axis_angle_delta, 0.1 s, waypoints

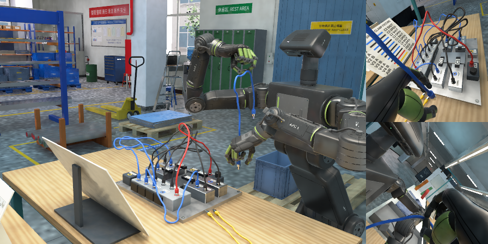R 302 -24 523, -9 61 -79, -45 68 58, 0, tips 17 37 107, 20 51 109, 6 45 63, -10 43 56, -22 42 51. L 336 1 199, -16 -24 -96, -82 57 0, 35, tips 15 -21 124, 24 -72 126, 6 -72 125, -10 -40 66, -22 -39 59. Base. Camera 1087 925 612, -47 -85 -23, -88 47 3

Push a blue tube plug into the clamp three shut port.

right position: 0.0 0.0 0.0; rotation: -0.65 -0.04 -0.76 0.9; gripper: 0.1; thumb: 0.1 0.8 -0.4; index: 0.1 -0.8 -0.5; middle: 0.0 0.0 0.1; ring: 0.0 0.0 0.0; little: 0.1 -0.1 0.1
left position: -0.3 -0.1 -0.4; rotation: -0.99 0.09 0.09 0.1; gripper: 3.3; thumb: 0.0 -0.3 -0.1; index: 0.0 0.2 0.0; middle: 0.0 0.0 0.0; ring: 0.0 0.0 0.0; little: 0.0 0.0 0.0
base: 0.0 0.0 0.0
